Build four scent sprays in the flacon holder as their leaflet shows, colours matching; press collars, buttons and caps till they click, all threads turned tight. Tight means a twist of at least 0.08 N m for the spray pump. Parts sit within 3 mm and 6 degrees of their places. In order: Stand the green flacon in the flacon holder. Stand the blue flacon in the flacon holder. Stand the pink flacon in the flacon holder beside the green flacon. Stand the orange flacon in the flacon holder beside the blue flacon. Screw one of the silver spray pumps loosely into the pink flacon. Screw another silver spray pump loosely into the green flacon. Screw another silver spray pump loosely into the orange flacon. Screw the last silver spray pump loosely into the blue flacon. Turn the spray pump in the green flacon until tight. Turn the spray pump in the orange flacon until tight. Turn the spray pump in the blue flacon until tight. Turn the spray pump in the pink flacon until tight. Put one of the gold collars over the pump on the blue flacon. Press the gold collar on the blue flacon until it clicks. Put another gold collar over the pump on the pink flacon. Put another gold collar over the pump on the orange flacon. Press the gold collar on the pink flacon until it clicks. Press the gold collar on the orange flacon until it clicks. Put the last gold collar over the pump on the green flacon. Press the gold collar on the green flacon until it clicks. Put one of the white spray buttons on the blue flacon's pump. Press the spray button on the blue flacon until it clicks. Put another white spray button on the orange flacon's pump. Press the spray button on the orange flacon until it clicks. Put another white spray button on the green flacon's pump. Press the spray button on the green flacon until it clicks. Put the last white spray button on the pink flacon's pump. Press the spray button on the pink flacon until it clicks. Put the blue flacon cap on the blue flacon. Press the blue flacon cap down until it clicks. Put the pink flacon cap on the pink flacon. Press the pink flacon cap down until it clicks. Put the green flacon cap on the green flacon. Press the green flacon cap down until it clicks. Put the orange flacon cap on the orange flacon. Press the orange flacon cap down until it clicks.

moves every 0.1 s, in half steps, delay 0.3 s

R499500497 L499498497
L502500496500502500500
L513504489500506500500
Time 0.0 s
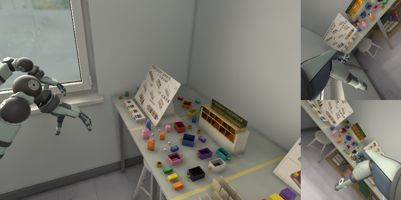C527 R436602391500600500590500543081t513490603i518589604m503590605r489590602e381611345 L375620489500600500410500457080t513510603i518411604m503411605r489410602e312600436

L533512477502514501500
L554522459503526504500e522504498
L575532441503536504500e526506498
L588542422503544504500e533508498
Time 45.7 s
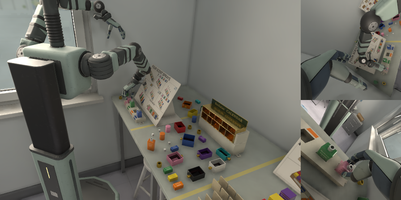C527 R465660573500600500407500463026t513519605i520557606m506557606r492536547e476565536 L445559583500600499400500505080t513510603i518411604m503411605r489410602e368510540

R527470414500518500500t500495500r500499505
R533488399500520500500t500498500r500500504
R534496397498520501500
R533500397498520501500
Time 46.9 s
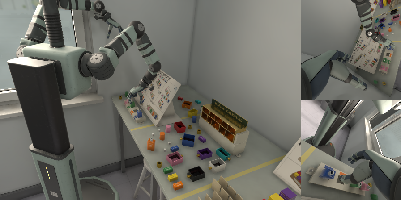C527 R481647525500600500400500494049t513509605i520570606m506570606r492534555e482539524 L445559582500600499400500505080t513510603i518411604m503411605r489410602e368510540

R531498398498518501500
R533498397498520501500
R533498397499520498500
R531498398499518498500
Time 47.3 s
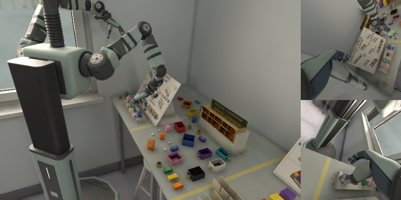C527 R489647501500600501400500510049t513509605i520570606m506570606r492534555e494540514 L445559582500600499400500505080t513510603i518411604m503411605r489410602e368510540

R531498398500518500500
R531498398500518500500
R531498398500520500500
R531502404499518498500
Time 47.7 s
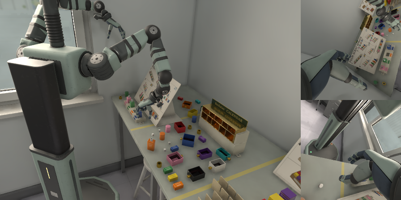C527 R496647480500600500403500524049t513509605i520570606m506570606r492534555e505543501 L445559582500600499400500505080t513510603i518411604m503411605r489410602e368510540

R527510412497516499500
R515526443498510501500
R505536477
R499526496
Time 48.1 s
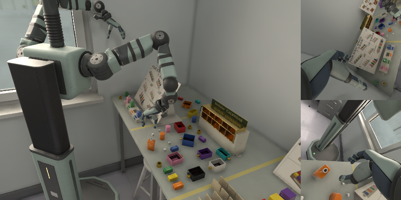C527 R503648459500600500407500537049t513509605i520570606m506570606r492534555e513548484 L445559582500600499400500505080t513510603i518411604m503411605r489410602e367510540

R498510501499500498500
hold
hold
hold
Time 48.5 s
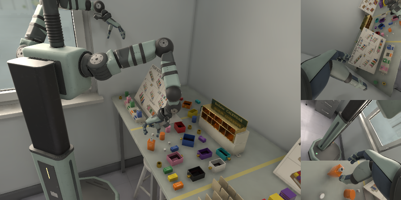C527 R504653454499600500408499540049t513509605i520570606m506570606r492534555e515552480 L445559582500600499400500505080t513510603i518411604m503411605r489410602e367510540

R497498499
hold
hold
hold
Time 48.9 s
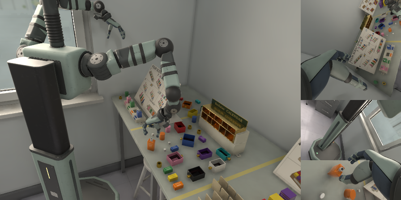C527 R504654454500600500408500540049t513509605i520570606m506570606r492534555e515552480 L445559582500600500400500505080t513510603i518411604m503411605r489410602e367510540

hold
R496512499
R496526499500502500500
R496536499
R497540499
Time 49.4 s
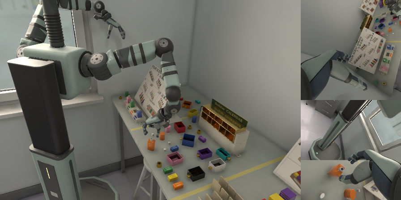C527 R504654454500600500408500540049t513509605i520570606m506570606r492534555e515552480 L445559582500600499400500505080t513510603i518411604m503411605r489410602e368510540

R497536499
R497528499
R497516499
hold
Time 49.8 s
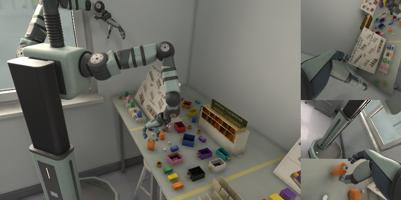C527 R504662454500600500409500541049t513509605i520570606m506570606r492534555e517557476 L445559582500600499400500505080t513510603i518411604m503411605r489410602e368510540

hold
hold
Rt500504500i500497500m500496500
R496500499t500506500i500494500m500495500
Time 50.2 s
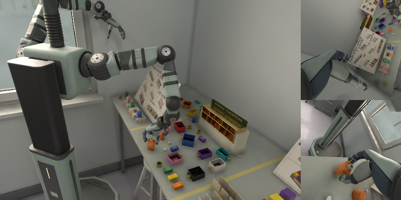C527 R504665454500600500409500541049t513509605i520570606m506570606r492534555e517559475 L445559582500600499400500505080t513510603i518411604m503411605r489410602e367510540

Ri500494500m500495500
R497500499t500504500i500495500m500494500
Rt500504500i500495500m500495500
Rt500504500
Rt501509499i499495499m500495499
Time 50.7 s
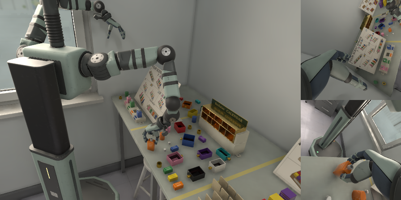C527 R504665454500600500409500541037t513514605i520564606m506564606r492534555e517559475 L445559582500600499400500505080t513510603i518411604m503411605r489410602e367510540

R497494499t503529491i498486496m499486495r500500498
R497478499t505543480i497478492m499479490
R498456501t503536485i498481494m499483492r500500498
R497428503t502528490i499485496m499487495r500500498
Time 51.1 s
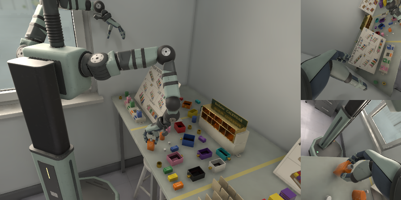C527 R504665454500600500409500541031t513517605i520560605m506560605r492534555e517559475 L445559582500600499400500505080t513510603i518411604m503411605r489410602e368510540

R494408508t501520494i500489497m499491497r500500498e478436536
R488400523t501514497i500493499m500494498r500500498
R484404541500504500500t500510498i500495499m500496499r500500498
R478422564500516500500t500507499i500497499m500497499r500500498
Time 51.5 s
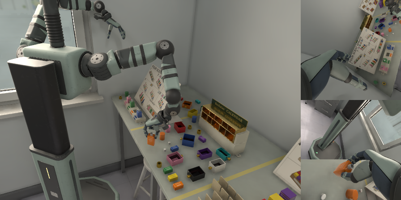C527 R504651455500600500409500541030t513517604i520560605m505560605r492534552e514550481 L445559582500600499400500505080t513510603i518411604m503411605r489410602e367510540

R474446584502526499500t500505499i500497499m500498499r500500498
R468470596502530499500t500505499r500501498
R467488601500530500500t501510498i499495499m500495499r500501499
R466496603501528502500t502520495i499491498m499491497r500501500
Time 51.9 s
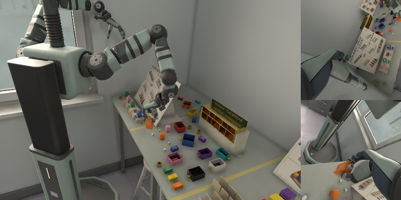C527 R500635468500600500413500549032t512516604i520561605m505561605r492534549e506536491 L445559582500600499400500505080t513510603i518411604m503411605r489410602e368510540

R466498603503526501500t503531489i498485496m499485495r500501500
R466498605502526499500t504535487i498482495m499483494r500501499
R466498603500528500500t503534487i498481494m499482493
R466498603502528499500t503531489i498483495m500484494
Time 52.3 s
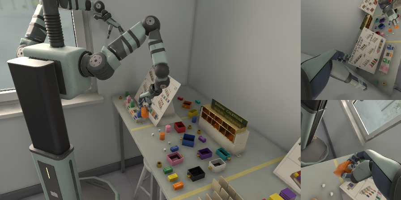C527 R493634490500600500425500566031t513517604i520560605m505561605r492535549e498529498 L445559582500600499400500505080t513510603i518411604m503411605r489410602e368510540

R466498603502526499500t502526492i499486497m500487496r500500499
R467498603502526499500t501518495i499490498m500491497
R466500603502526499500t501514497i499493499m499493498e447498552
R466502603502528499500t501510498i499495499m500495499
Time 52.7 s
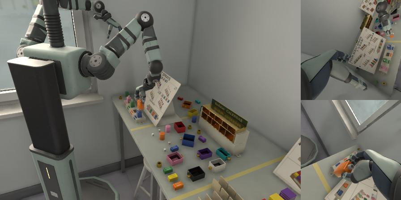C527 R487634512500600500439500579030t512517604i520560605m506560605r492536547e490525506 L445559582500600500400500505080t513510603i518411604m503411605r489410602e368510540

R468510596500526500500t501508499i500496499m500496499
R474530576500520500500t500506499i500497499m500497499
R482552550502512499500t500508499i500496499m500496499r500500501
R491564524t501513498i499494499m500494498
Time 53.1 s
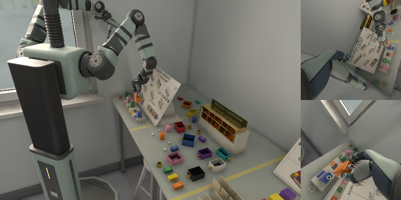C527 R480635534500600499455501590032t512516604i520560605m506560605r492536547e478526516 L445559582500600499400500505080t513510603i518411604m503411605r489410602e368510540

R497566505t502520495i499490498m499491497
R499558498t502525493i498488497m499488496
R499548496t502523494
R497526497t502522495m500489497r500500499
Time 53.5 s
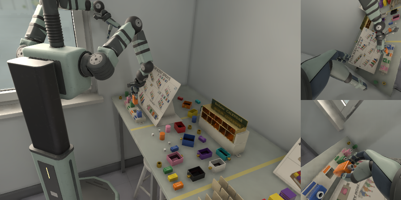C527 R478647541500600500460500592031t512516604i520560605m506560605r492536548e480537524 L445559582500600499400500505080t513510603i518411604m503411605r489410602e368510540

Rt502520495i499490498m500490497
Rt501517496i500492498m500492497
Rt501513497i500494499m500494498
Rt501510499i500495500m500495499
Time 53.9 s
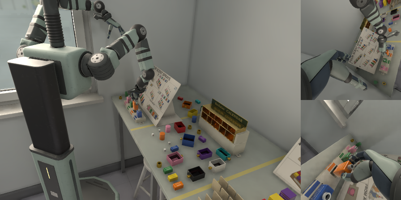C527 R478654541500600500460500592031t512516604i519560605m505560605r492536547e483543526 L445559582500600499400500505080t513510603i518411604m503411605r489410602e368510540

Rt501508499i500496500m500496499
Rr500500501
Rt501506499i499497499m499497499
R497500499500502500500t500505499r500499502
